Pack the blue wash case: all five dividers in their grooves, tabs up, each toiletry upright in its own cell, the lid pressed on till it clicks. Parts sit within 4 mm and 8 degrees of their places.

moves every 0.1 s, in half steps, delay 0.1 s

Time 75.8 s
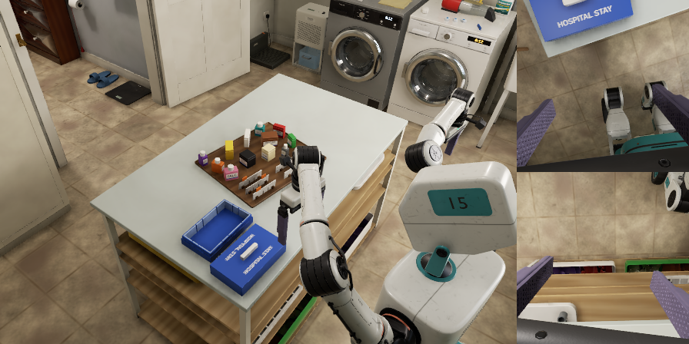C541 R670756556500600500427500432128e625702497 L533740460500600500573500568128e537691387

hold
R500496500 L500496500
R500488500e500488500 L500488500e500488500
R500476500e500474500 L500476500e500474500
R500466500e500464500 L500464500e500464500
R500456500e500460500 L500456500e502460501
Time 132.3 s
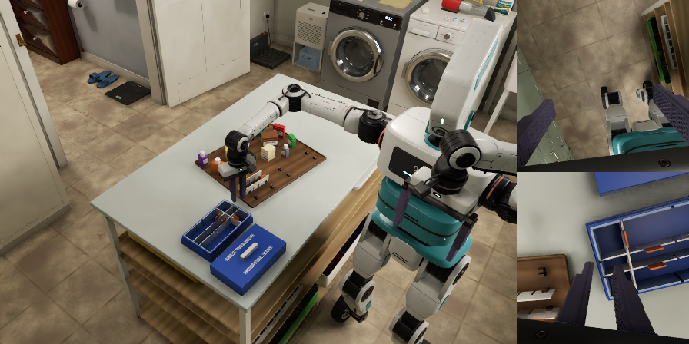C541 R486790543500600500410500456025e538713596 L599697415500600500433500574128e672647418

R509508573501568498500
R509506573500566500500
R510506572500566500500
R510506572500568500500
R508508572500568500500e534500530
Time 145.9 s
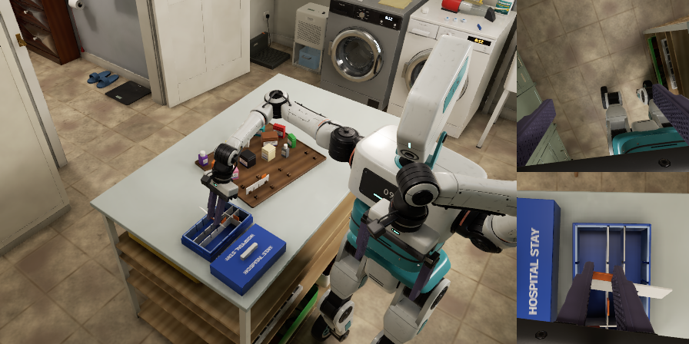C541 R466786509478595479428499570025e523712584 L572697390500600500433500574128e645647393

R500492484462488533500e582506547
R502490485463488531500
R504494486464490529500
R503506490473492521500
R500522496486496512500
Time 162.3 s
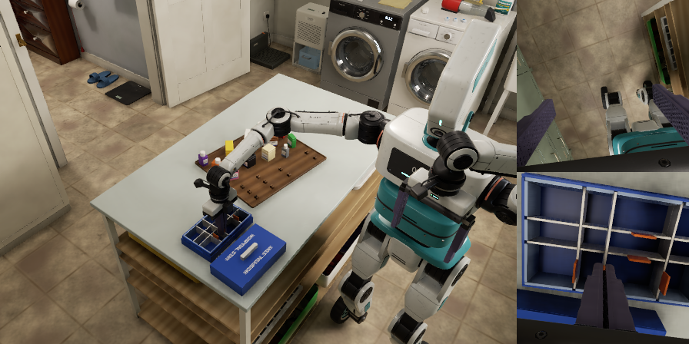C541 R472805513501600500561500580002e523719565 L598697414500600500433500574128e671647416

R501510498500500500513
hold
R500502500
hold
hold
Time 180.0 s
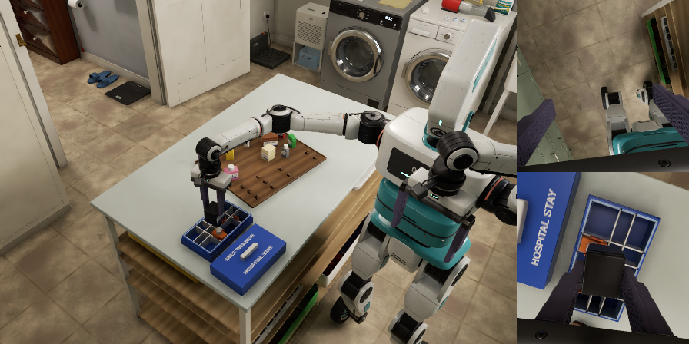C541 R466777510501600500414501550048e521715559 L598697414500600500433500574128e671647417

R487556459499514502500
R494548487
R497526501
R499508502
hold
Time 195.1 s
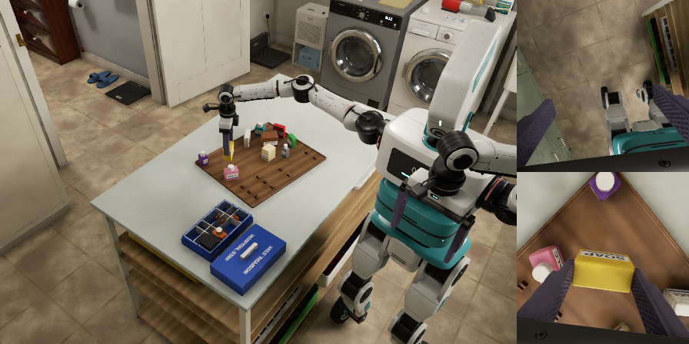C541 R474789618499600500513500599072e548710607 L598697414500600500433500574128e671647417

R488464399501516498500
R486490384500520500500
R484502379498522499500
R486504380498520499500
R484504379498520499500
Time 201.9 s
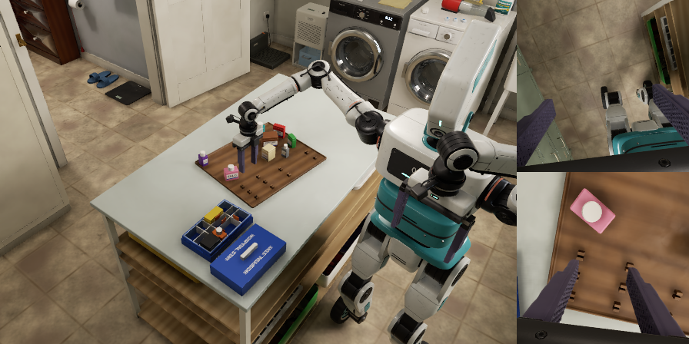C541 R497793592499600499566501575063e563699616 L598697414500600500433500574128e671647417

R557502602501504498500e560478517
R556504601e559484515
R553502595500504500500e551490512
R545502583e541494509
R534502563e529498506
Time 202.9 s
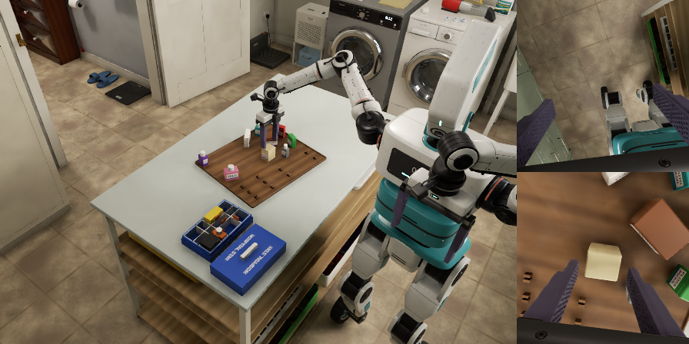C541 R517793630500600500569500573063e585693622 L598697414500600500433500574128e671647417

R500518500
R499538502
R497544501
R498540499
R500522500500502500500
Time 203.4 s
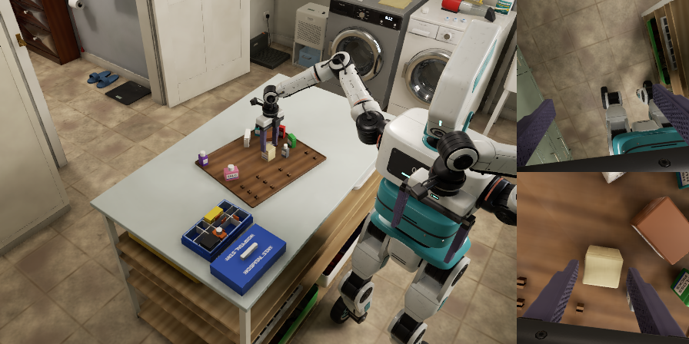C541 R517800630500600500569500572063e582695622 L598697414500600500433500574128e671647417

R500506500
R500500500500500500500
R500500500500498500460
R500500500500500500460
R500500500500500500460
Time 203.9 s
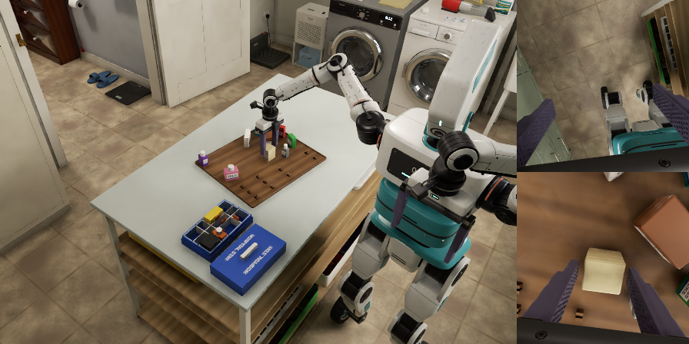C541 R517803630500600500569500572063e581696622 L598697414500600500433500574128e671647417

R502500501500500500460
R500500500500500500490
R500500500500500500490
R500500500500500500490
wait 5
R500478500
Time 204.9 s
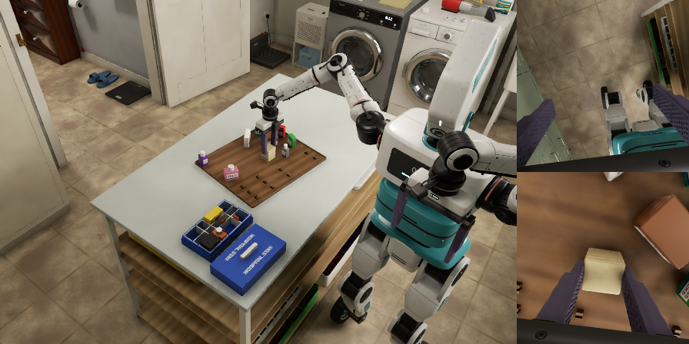C541 R517803630500600500569500572048e581696622 L598697414500600500433500574128e671647417

R499454495500498500500
R495432478500490500500e519482500
R486422454500478500500
R475440422498460499500
R468468394499446497500
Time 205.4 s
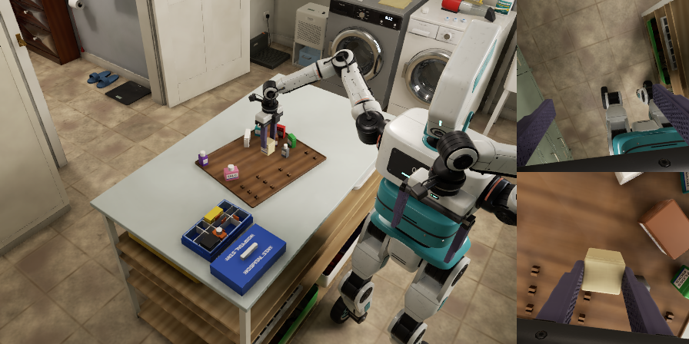C541 R516789625499600500563500578048e585692622 L598697414500600500433500574128e671647417

R465488381501442498500e457508493
R464494378500440500500e450522493
R463494380497440501500
R463494380497440501500
R465494381498440499500
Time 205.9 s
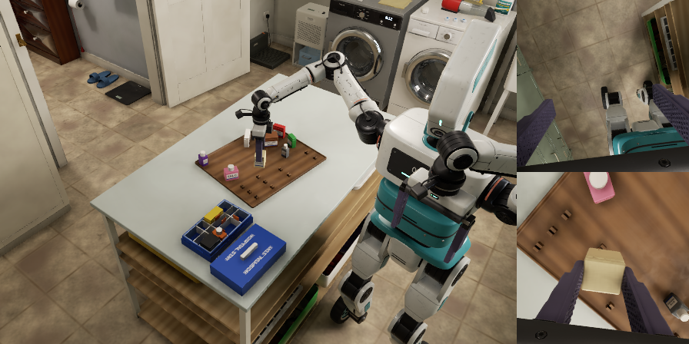C541 R506784593500600501513499599048e573694619 L598697414500600500433500574128e671647417

R465494381500440500500
R463494380499442502500
R463494380498442499500
R465494381498440499500
R464496382499442502500
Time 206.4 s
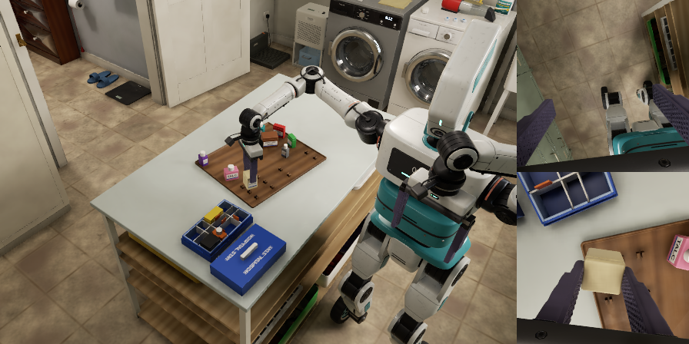C541 R496782560501600500456500590048e551705609 L598697414500600500433500574128e671647417

R466504393499446502500
R471516408500454500500
R481528442499472502500
R493534477499488502500
R499524497
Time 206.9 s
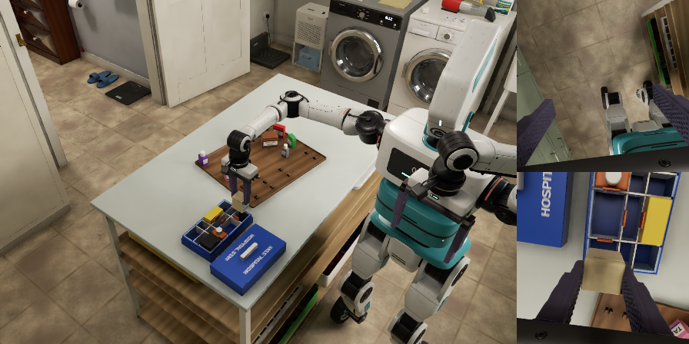C541 R488785533501600500421500561048e535719592 L597697413500600500433500574128e671647417

hold
hold
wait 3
R502500501
hold
hold
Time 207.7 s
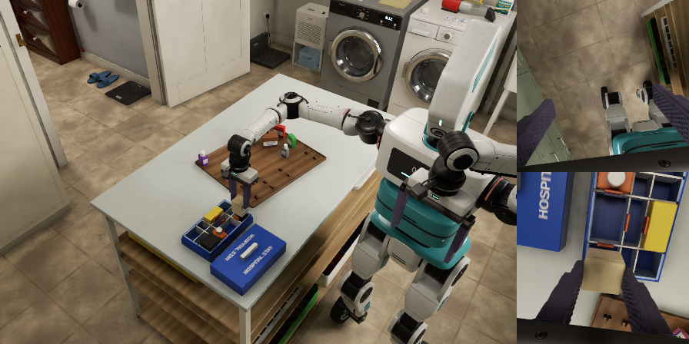C541 R489788533500600500420500560048e535720592 L598697414500600500433500574128e671647416

hold
R500502500
R500508500
R500510500
R498510499
R498512499
R500512500
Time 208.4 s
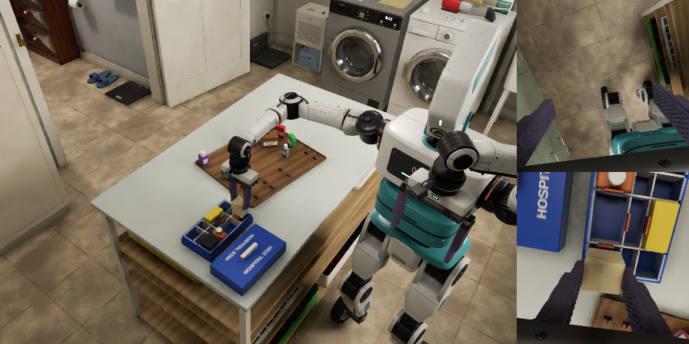C541 R488790533500600500420500560048e535720592 L598697414500600500433500574128e671647416

R500510500
R500510500
R500510500
R500510500
R500510500
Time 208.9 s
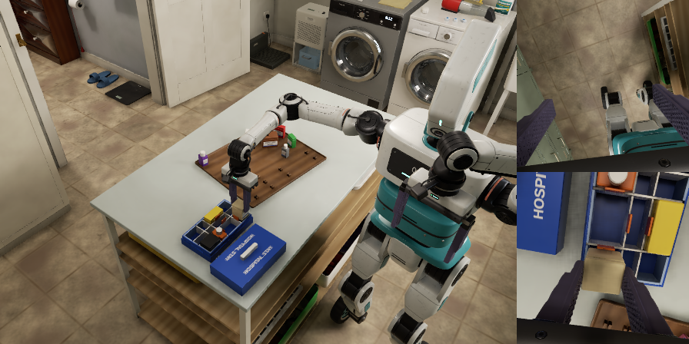C541 R488794533500600500420500560048e535721592 L598697414500600500433500574128e671647416

R500510500
R500510500
R500512500
R500512500
R500510500
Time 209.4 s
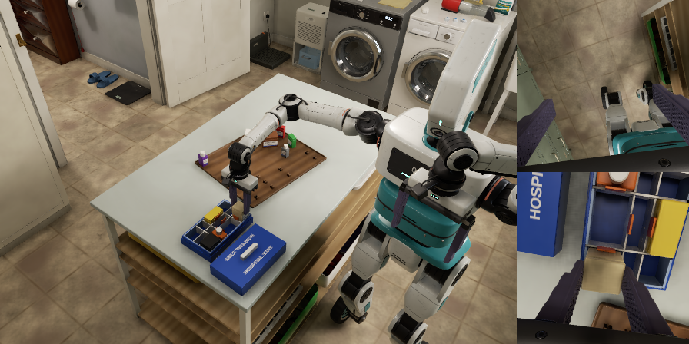C541 R488797533500600500420500560048e535722592 L598697414500600500433500574128e671647416

R500510500
R500510500
R500510500
R500512500
R500512500
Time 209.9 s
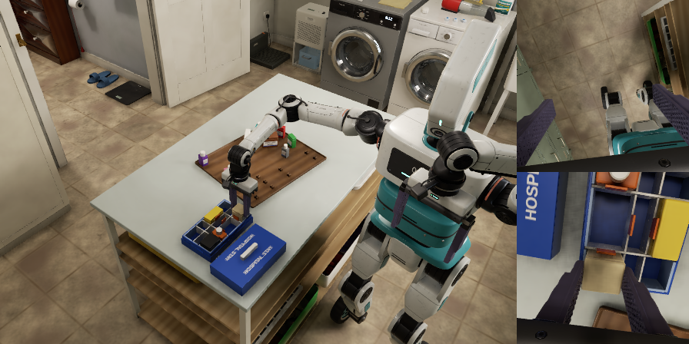C541 R488800533500600500420500560048e535722591 L598697414500600500433500574128e671647416

R500510500
R500510500
R500510500
R500508500500500500510
R500504500500500500508
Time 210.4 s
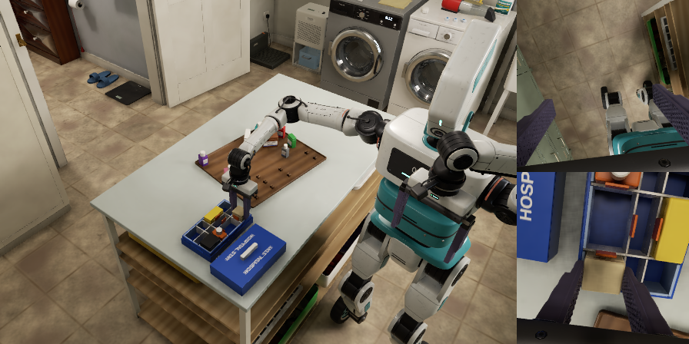C541 R488803533500600500420500560048e535723591 L598697414500600500433500574128e671647416

hold
hold
hold
hold
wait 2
R500478500
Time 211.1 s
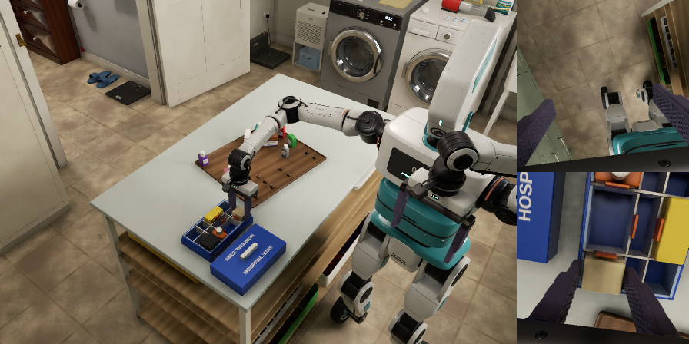C541 R488803533500600500420500560056e534723591 L598697414500600500433500574128e671647416

R501454505
R505436526500504500500
R512432554500510500507
R518456586500516500500
R523488612500520500500
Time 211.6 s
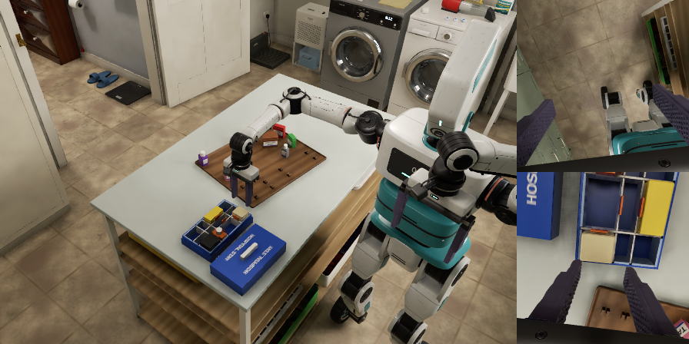C541 R490789542500600500424500564056e538717597 L598697413500600500433500574128e671647416

R526504623501522498500e568440562
R525506625501524498500e568446550
R526504623498524499500e571454545
R528506624500522500500e565456535
R525506625500522500500
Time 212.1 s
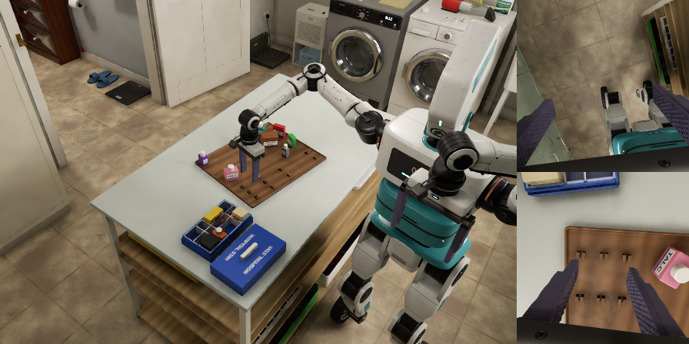C541 R497790576500600499440500580063e557702613 L598697414500600500433500574128e671647417

R525506625501524498500
R524504622501522498500
R524504622502522501500
R525504625502524501500e539492512
R525504625500522500500e531504511
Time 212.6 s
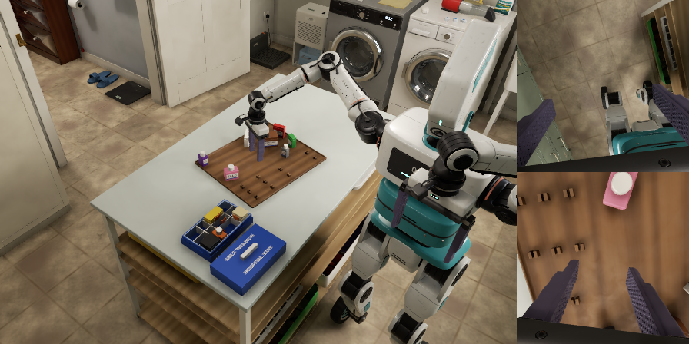C541 R504791610500600500458500591063e571693618 L598697414500600500433500574128e671647416

R526506623500522500500e523506509
R526506623503522499500e512512507
R523504617503522499500e506518506
R521504604502520501500
R515504579502514501500
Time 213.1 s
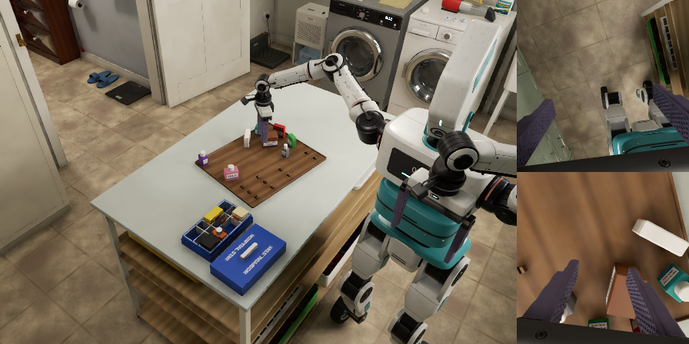C541 R511793644500600499479501598063e576696621 L598697414500600500433500574128e671647416

R511502551501508498500
R504500524501504498500
R500500507
hold
hold
R500520500
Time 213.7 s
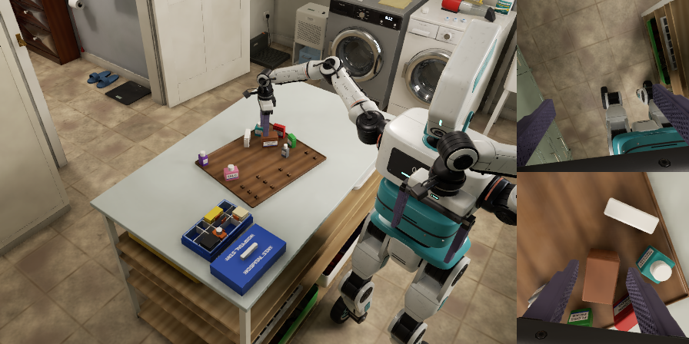C541 R513793653500600500484500599063e575699621 L598697414500600500433500574128e671647416

R498538499502502501500
R497544501
R500538500
R500522500
hold
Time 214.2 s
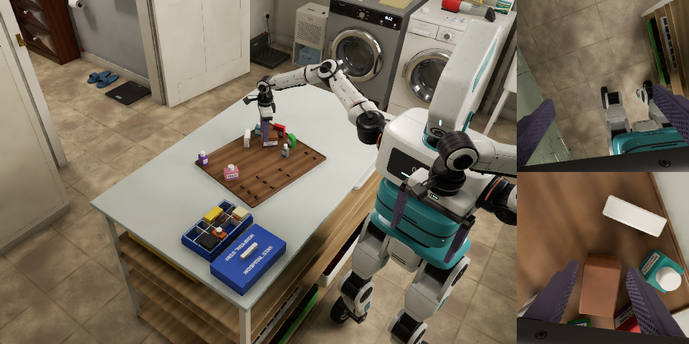C541 R513802653500600500485500599063e572702620 L598697414500600500433500574128e671647416

R498500499
R498500499500498500460
R500500500500498500460
R500500500500500500460
hold
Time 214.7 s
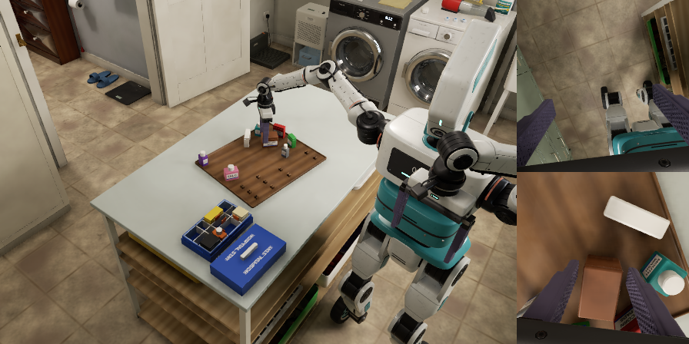C541 R512803653500600500484500599063e572703620 L598697414500600500433500574128e671647416

R500500500500500500460
R500500500500500500490
R500500500500500500490
R500500500500500500490
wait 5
R501478498
R499454495
R496428479500498500500
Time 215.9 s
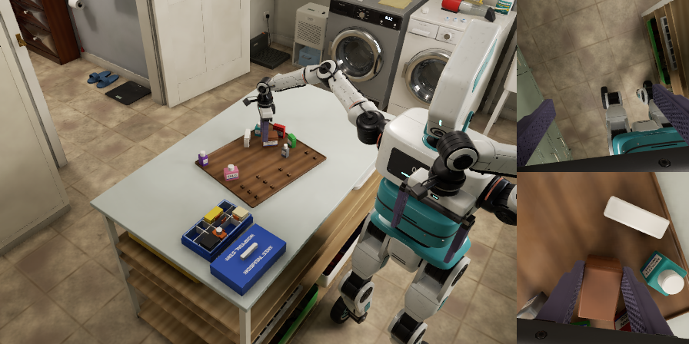C541 R512801653500600501485499599049e573702620 L597697414500600500433500574128e671647416

R490414459500494500500e528460500
R481426428498488499500
R472450399498484499500
R468476383498482499500
R467492377498480499500
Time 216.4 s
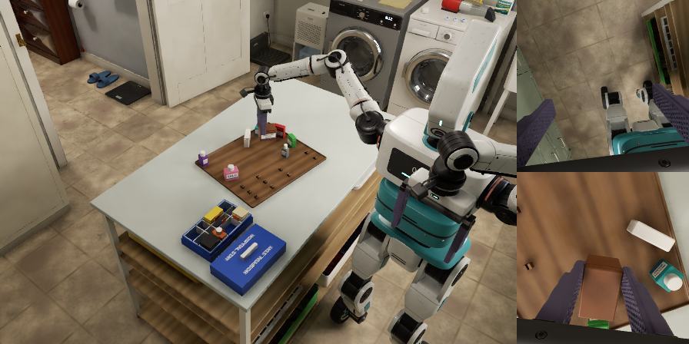C541 R508782638500600501476499597049e578691620 L598697414500600500433500574128e671647417

R465498376498480499500e472504492
R466498379498480499500
R466498379497480501500
R467498377499480502500
R467498377500480500500
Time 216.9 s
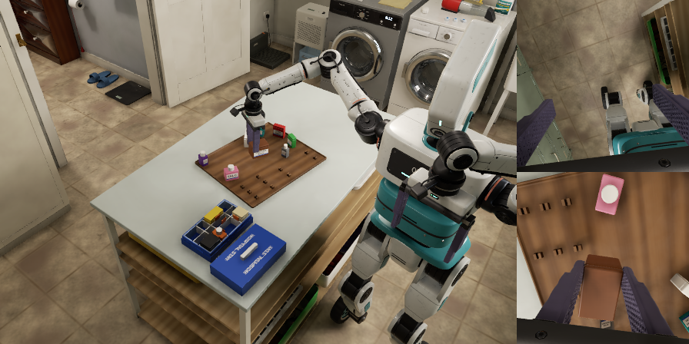C541 R499781604500600501458499591049e569691617 L598697414500600500433500574128e671647417

R466498379498482499500
R466498379498482499500
R468498378500480500500
R467498377499480502500
R466498379499480502500
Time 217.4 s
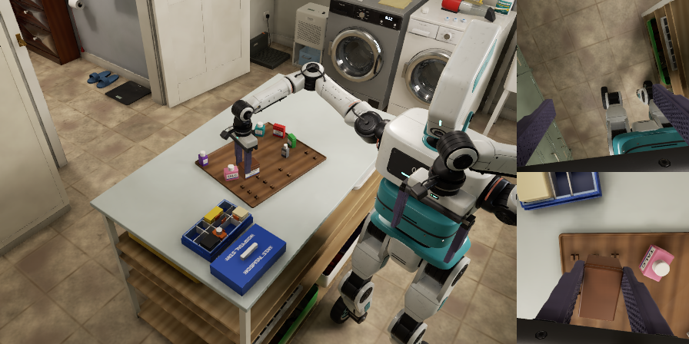C541 R490780570500600501442499581049e552702609 L598697414500600500433500574128e671647417

R466498379500480500500
R466498379500482500500e430576415
R466498379499482502500e436558405
R466498379499480502500e444544399
R469508388499482502500
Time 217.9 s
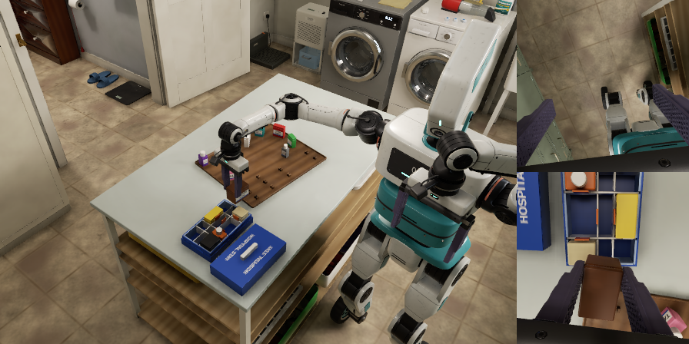C541 R480780536500600501428500569049e533722588 L597697414500600500433500574128e671647417

R473518405499484502500
R484530441499490502500
R493538477
R499526497
hold
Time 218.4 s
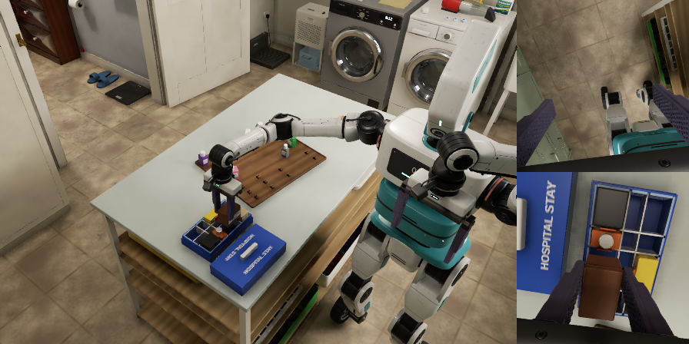C541 R475786515500600500420500561049e525729570 L598697413500600500433500574128e671647417

R500500500
hold
hold
R499504502
R500508500
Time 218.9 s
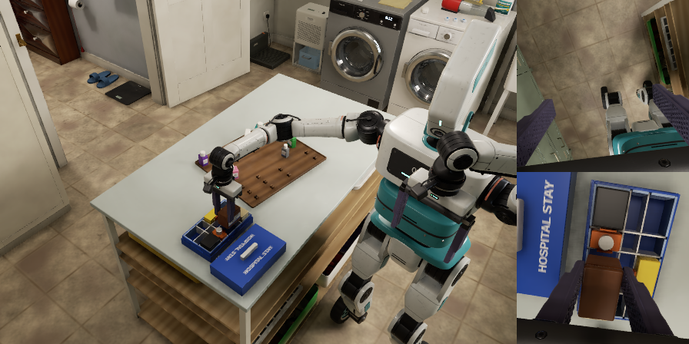C541 R475787515500600500420500561049e526729570 L598697414500600500433500574128e671647417

R500512500
R500512500
R500510500
R500510500
R500510500
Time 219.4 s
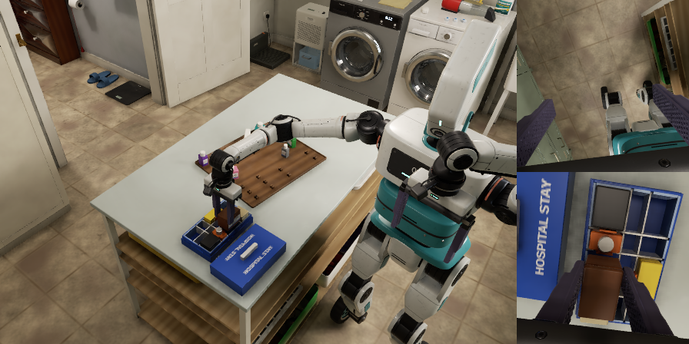C541 R475790515500600500420500561049e526730570 L598697414500600500433500574128e671647417

R500510500
R501510498
R501512498
R500512500
R500510500
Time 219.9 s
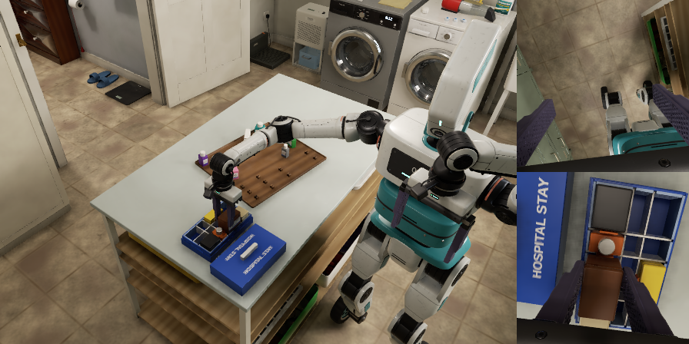C541 R475793515500600500420500561049e526731570 L598697414500600500433500574128e671647417

R500510500
R500510500
R500510500
R500510500
R500510500
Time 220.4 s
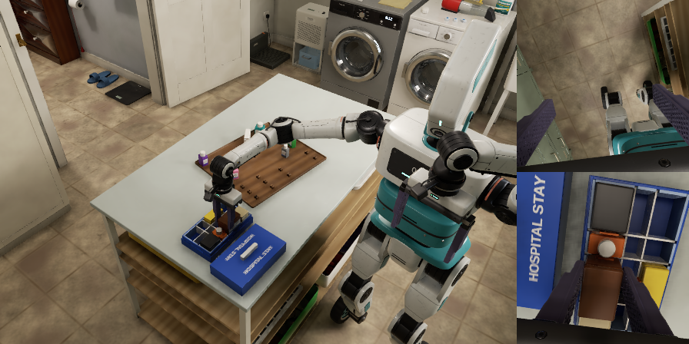C541 R475796515500600500420500561049e526732570 L598697414500600500433500574128e671647417

R500510500
R500510500
R500510500
R500510500
R500510500
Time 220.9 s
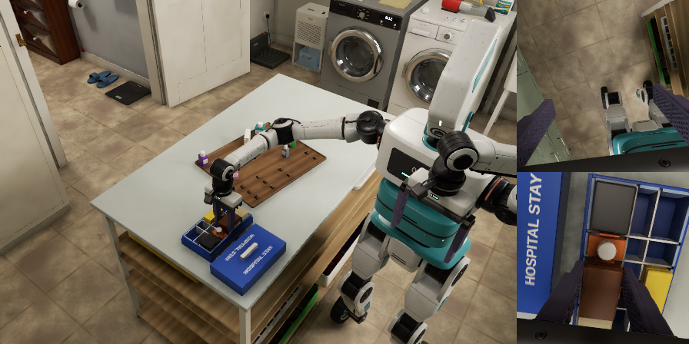C541 R475799515500600500420500561049e527733570 L598697414500600500433500574128e671647417

R500510500
R500510500
R500510500
R500512500500500500510
R500508500500500500508
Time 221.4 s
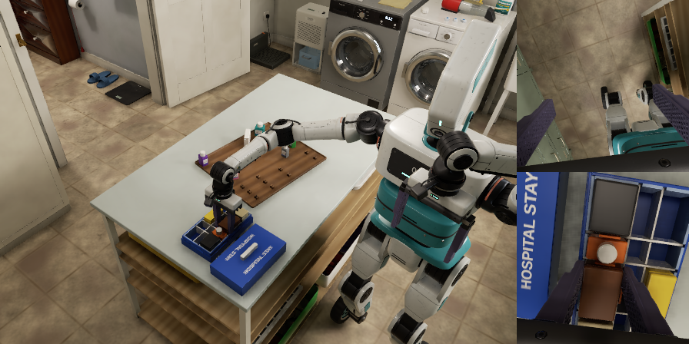C541 R475802515500600500420500561049e527734569 L598697414500600500433500574128e671647417

hold
hold
hold
hold
R501482503
R502460508
